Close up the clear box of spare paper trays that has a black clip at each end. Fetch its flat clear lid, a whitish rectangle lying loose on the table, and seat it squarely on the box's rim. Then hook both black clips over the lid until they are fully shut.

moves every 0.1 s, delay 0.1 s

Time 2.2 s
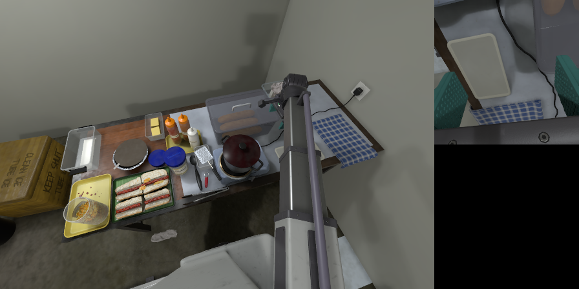C559 R571645375500600500475500597094e566597350 E575559

hold
E490497
E466489
E432478
E399467
E376460
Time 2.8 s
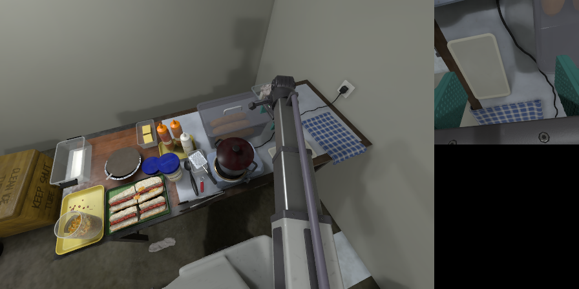C557 R556646381500600500465500594094e553597356 E569557

E369458
E379461
E405469
E442481
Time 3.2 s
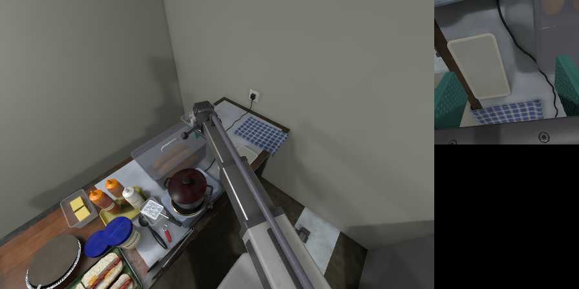C547 R477648387500600500423500564094e487600364 E540548

hold
hold
hold
hold
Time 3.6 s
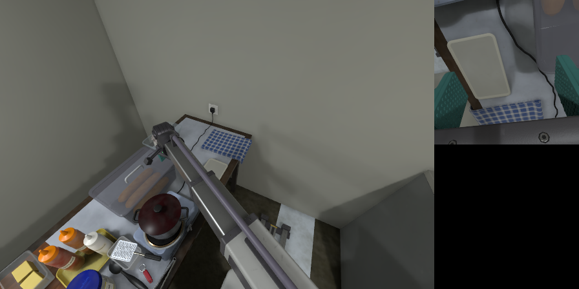C543 R447649378500600500412500547094e461601358 E528544

hold
hold
R502499508506500511500
R505495516512500522500
R511487523517500532500
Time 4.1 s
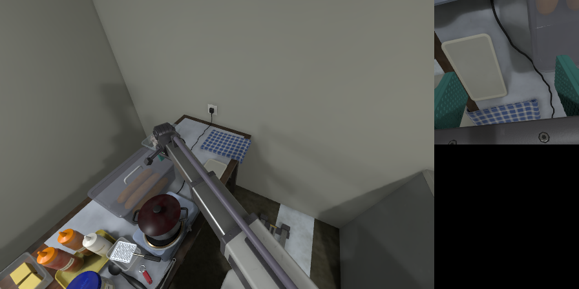C543 R447649380492600504412490547094e463601357 E528544

R516477526519500537500
R522468527520500538500
R529463525519501535500
R534462522517501530500
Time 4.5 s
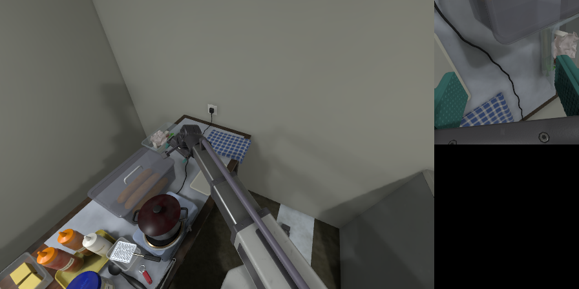C543 R453640390448581527428442538094e486601354 E528544

R538462520515501527500
R540466518512500522500
R543470517510500519500
R544476517508500514500
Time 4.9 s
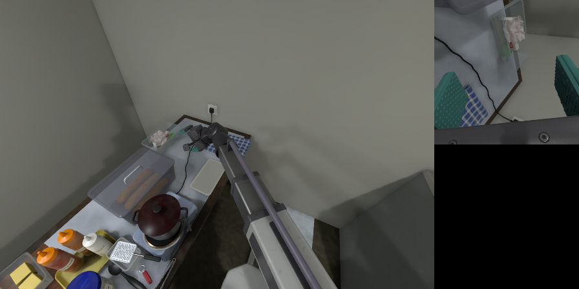C543 R468627397426554540452416526094e509601353 E528544

R542482516506501511500
R534489514
R525494510502500503500
R514497506
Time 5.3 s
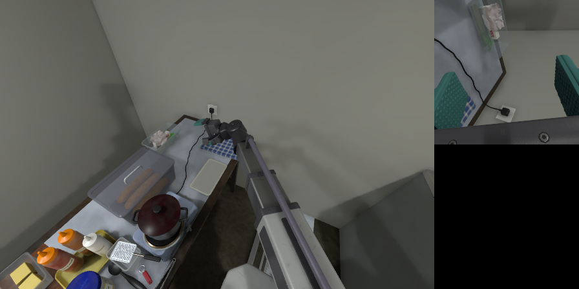C543 R483621403420542543463409520094e525601356 E528544

hold
hold
hold
R500501500
R500504500500500500500e500504499
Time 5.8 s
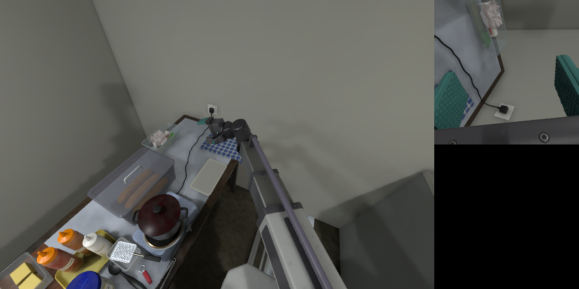C543 R486621404420541543464409519094e529601358 E528544

R500509500e500509500
R500514500e500515499
R500519500e500519499
R500523500e499522500
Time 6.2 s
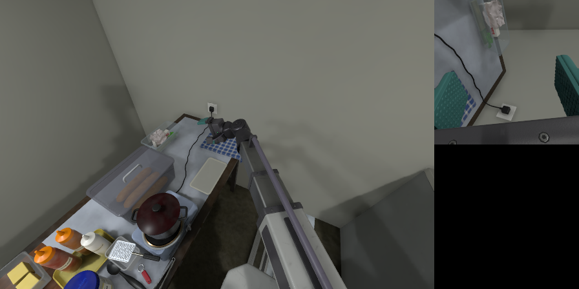C543 R486621404420541543464409519094e529600358 E528544

R500527500e499524500
R500531500e498525500
R500530500e499524500
R500529500e499525500
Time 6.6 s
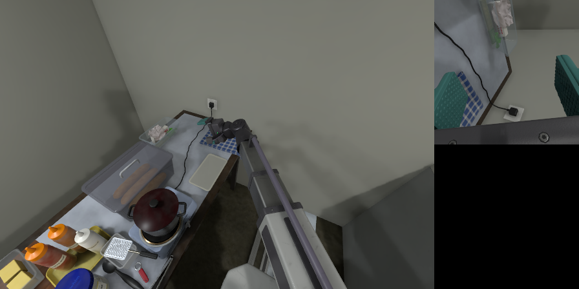C543 R486621404420542543463409520094e529599358 E528544

R500529500e499524500
R500528500e499525500
R500528500e500525500
R500527500e500525500
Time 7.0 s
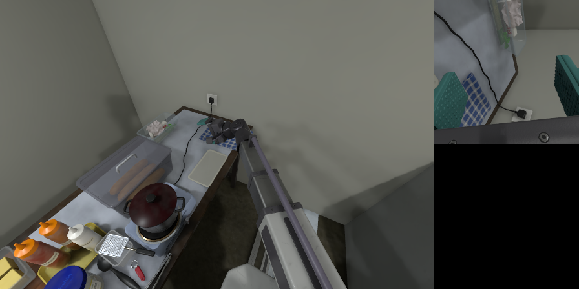C543 R486621404420542543463409520094e528599358 E528544

R500528500e500525500
R500528500e500524500
R500528500e500525500
R500528500e500525500
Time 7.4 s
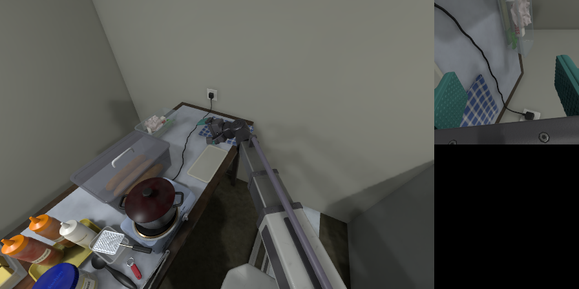C543 R486621404420542543463409520094e528599358 E528544

R500529500e499525500
R500528500e499525500
R500528500e500525500
R500528500e500524500
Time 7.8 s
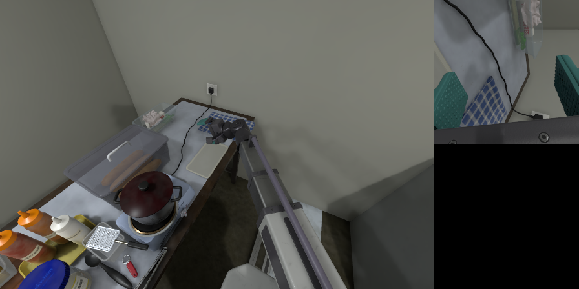C543 R486621404420542543463409520094e528599358 E528544

R500528500e500524500
R500528500e500525500
R500528500e500525500
R500528500e500525500
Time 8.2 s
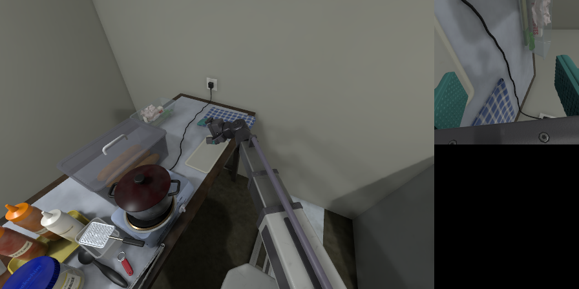C543 R486621404420542543463409520094e528599358 E528544

R500528500e500525500
R500526500e500525499
R500523500e501525499
R500518500e501521499
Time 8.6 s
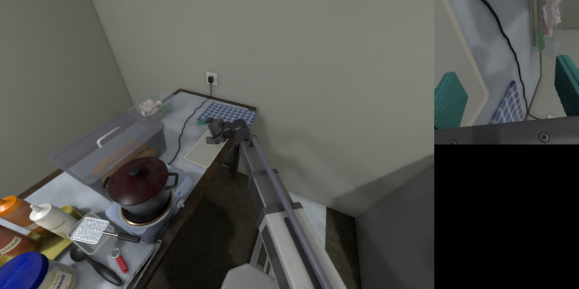C543 R486621404420542543463409520094e529599358 E528544

R500512500e500514499
R500505500e500505499
hold
hold
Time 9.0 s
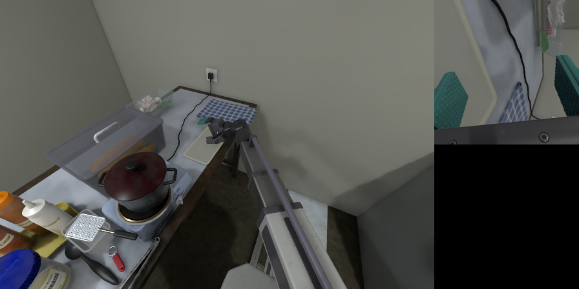C543 R486621404420541543464409519094e529601358 E528544

hold
R499502500499500499500
R499505500499500498500
R499506501498500497500
R499507501498500496500
R498506501498500495500
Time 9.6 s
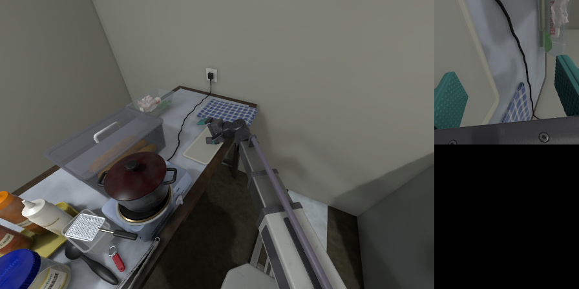C543 R485622404420543543462410520094e528601358 E528544

R498507501498500495500
R499507501498500496500
R499508501497500496500
R498507501497500496500
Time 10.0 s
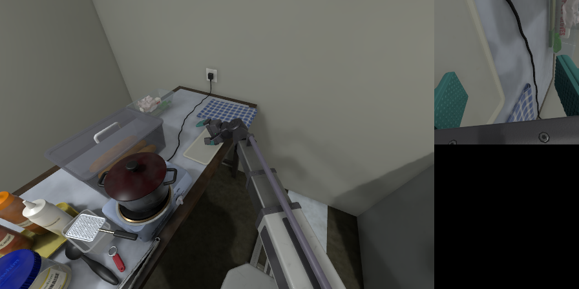C543 R485624404423549542457413523094e526601359 E528544

R500499500500500501500
R500499500501500502500
hold
hold
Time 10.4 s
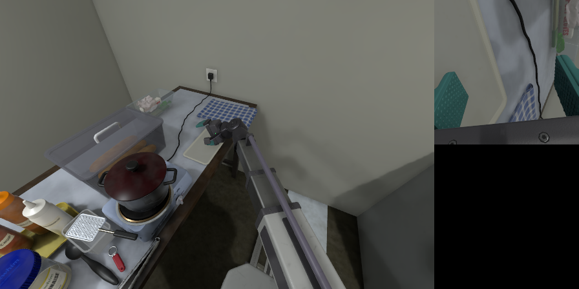C543 R485625404424550541456413523093e526601359 E528544

hold
R500500500
R500501499
R502501499499500500500
R507501496
R520501490
R532501484
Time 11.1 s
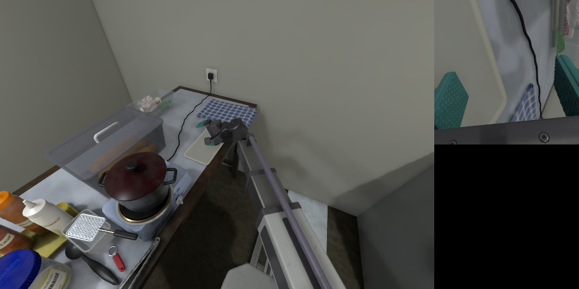C543 R485625404424550541456413524093e527601359 E528544

R538501481
R536499482500500502460
R524491488503500506460
R516481492506500511460
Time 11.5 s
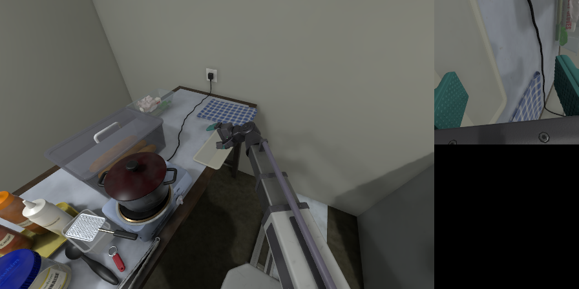C543 R498625397423549541457413523094e538601352 E528544

R521472489508500516500
R531468483509500518460
R538465479509500519460
R538465479510499518464
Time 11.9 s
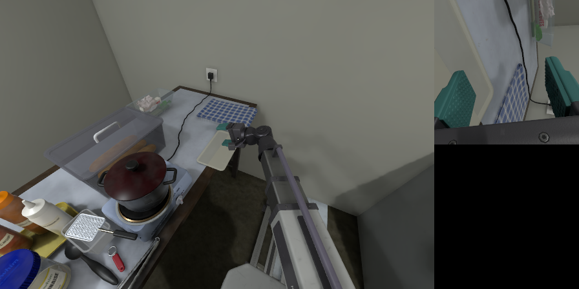C543 R507616392416531545473405515071e548601345 E528544

R538464480510499518500
R533468482509499517500
R521478488
R508491495503500505500
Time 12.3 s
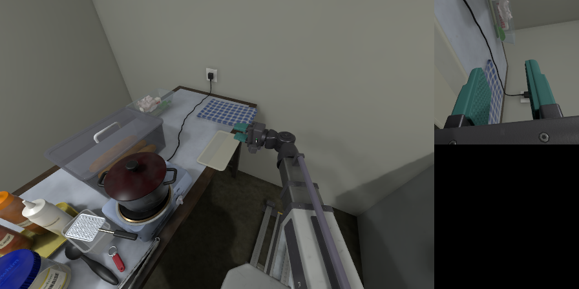C543 R523602384411503546498400502035e563601336 E528544

R501497500
hold
hold
hold
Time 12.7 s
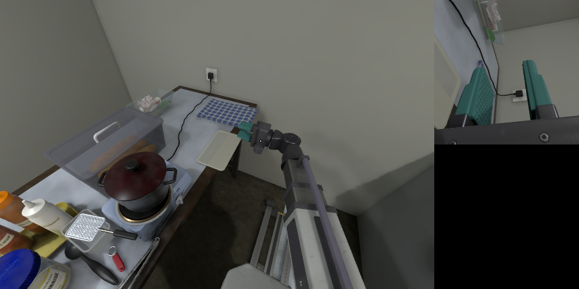C543 R524601383411500546500400500035e563601336 E528544

R500500500
R500504500e500504500
R500511500e500510500
R500519500e500519500
R500525500e500523500
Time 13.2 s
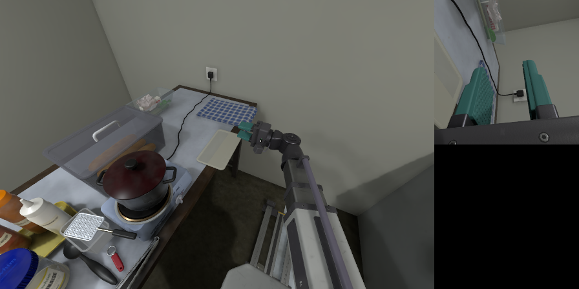C543 R524601383411500546500400500035e563600336 E528544

R500530500e500525500
R500532500e500525500
R500530500e500525500
R500528500e500525500
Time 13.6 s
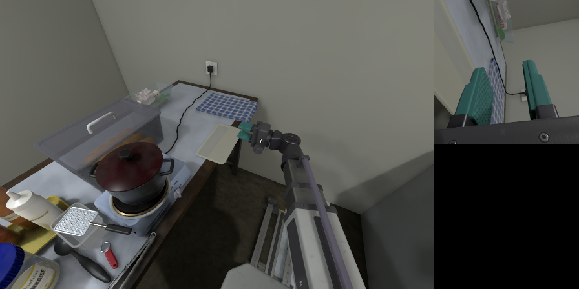C543 R524602383411502546499400501035e563599336 E528544

R500528500e500525500
R500528500e500525500
R500528500e500525500
R500528500e500524500
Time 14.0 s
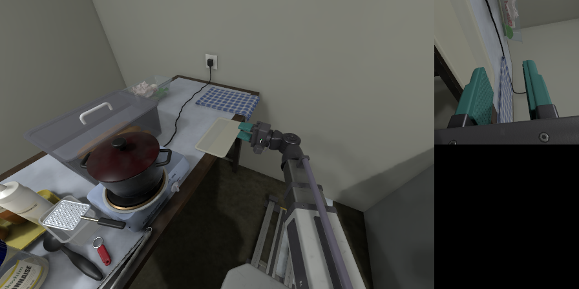C543 R524602383411502546498400501035e563599336 E528544

R500527500e500525500
R500527500e500524500
R500524500e500525500
R500518500e500521500
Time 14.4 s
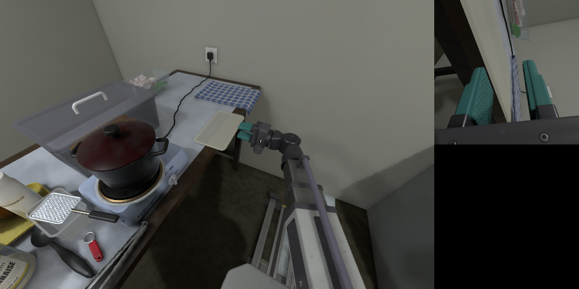C543 R524601383411502546499400501035e563599336 E528544

R500510500e500512501
hold
hold
R493499504500499500500
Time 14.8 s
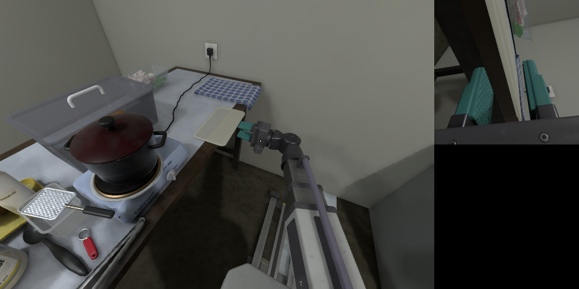C543 R524601383411500546500400500035e563601336 E528544

R487500508500498500500
R482500510500497500500
R483500509
R489500506
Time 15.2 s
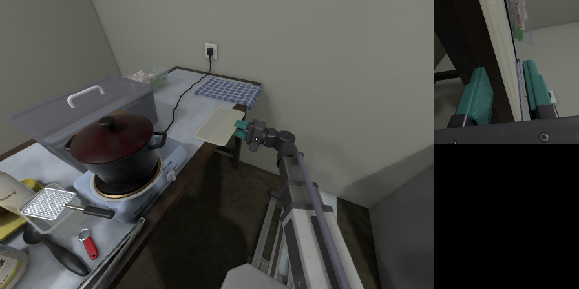C543 R519601386410500544500400500035e560601339 E528544

hold
hold
R500500499500499500465
hold
R500500500
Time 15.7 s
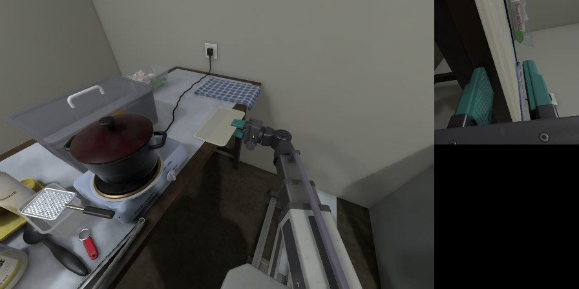C543 R517601387410500543500400500035e558601341 E528544

hold
hold
hold
hold
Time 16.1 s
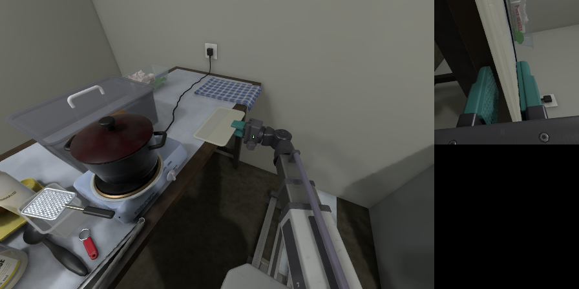C543 R517601387410500543500400500019e559601341 E528544

hold
hold
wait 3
R500499500
R500496500e500496499
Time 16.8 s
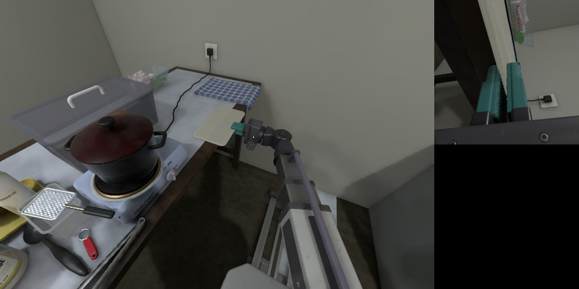C543 R517601387410500543500400500006e559601341 E528544

R500491500e500491499
R500486500e500486499
R500482500e500482499
R500478500e500479499
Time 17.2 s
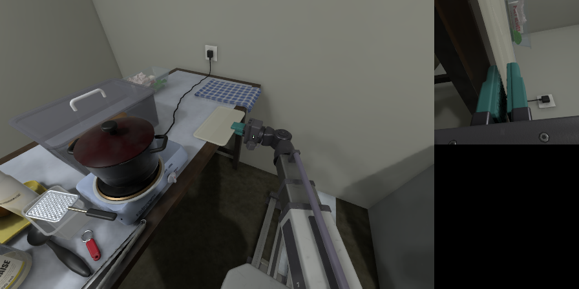C543 R517601387410500543500400500006e559602341 E528544

R500473500e500476499
R500470500e500475499
R500469500e500475499
R500470500e500475499
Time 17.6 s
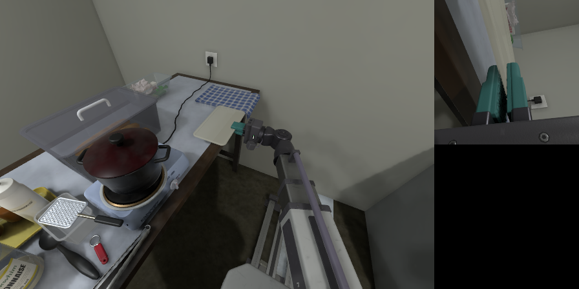C543 R517600387410499543501400500006e559602341 E528544

R500471500e500476499
R500472500e500475499
R500473500e500475499
R500473500e500476499
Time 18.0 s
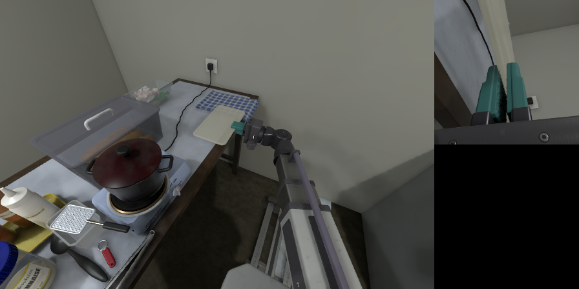C543 R517600387410498543502400500006e559602341 E528544

R500472500e500475499
R500472500e500475499
R500472500e500475499
R500472500e500476499
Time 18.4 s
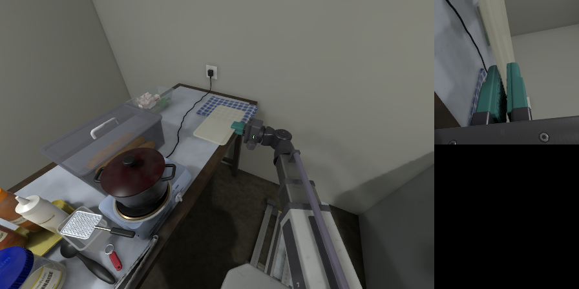C543 R517600387410499543501400500006e559602341 E528544

R500472500e500476499
R500472500e500476499
R500473500e500476499
R500471500e500475499
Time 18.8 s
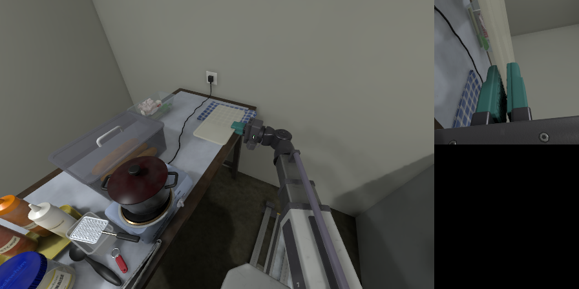C543 R517600387410498543502400500006e558602341 E528544

R500472500e500475499
R500472500e500475499
R500472500e500475499
R500472500e500476499
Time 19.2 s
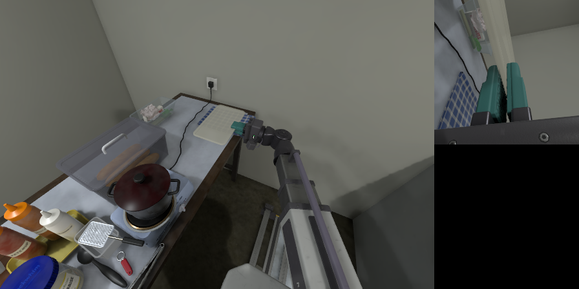C543 R517600387410498543502400500006e559601341 E528544

R500471500e500475499
R500472500e500476499
R500473500e500475499
R500474500e500475499
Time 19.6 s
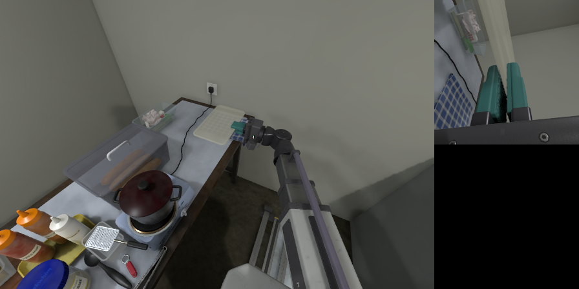C543 R517600387410498543502400500006e559601341 E528544

R500476500e500475499
R500480500e500477499
R500485500e500484499
R500491500e500491499
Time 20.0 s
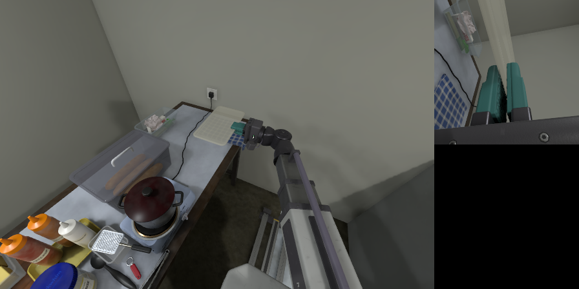C543 R517601387410500543500400500006e558602341 E528544

hold
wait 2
B499500501
B496500504
B492500508
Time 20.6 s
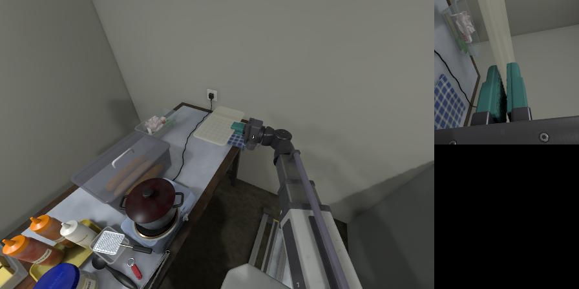C543 R517601387410500543500400500006e558601341 E528544

B487500513
B483500518
B478500523
B474500528
